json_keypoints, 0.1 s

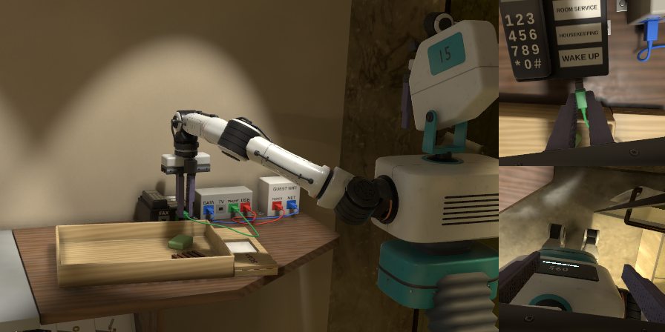R 215 -50 359, 0 0 -100, 0 -100 0, 128. L 497 530 67, -1 0 -100, 12 -99 0, 15. Base. Camera -1368 1054 642, 91 -35 -22, -35 -94 4
{"right": {"points": [215.3, -50.2, 478.9, 215.5, 23.9, 359.0, 215.3, -124.1, 358.9]}, "left": {"points": [497.4, 530.0, 186.8, 498.7, 512.6, 66.9, 494.5, 547.0, 66.8]}, "base": [0.0, 0.0, 0.000]}

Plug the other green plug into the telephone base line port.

{"right": {"points": [215.2, -50.2, 479.0, 215.4, 23.9, 359.0, 215.2, -124.1, 358.9]}, "left": {"points": [498.7, 530.0, 167.2, 499.2, 519.7, 47.2, 497.8, 540.1, 47.2]}, "base": [0.2, 0.0, 0.000]}
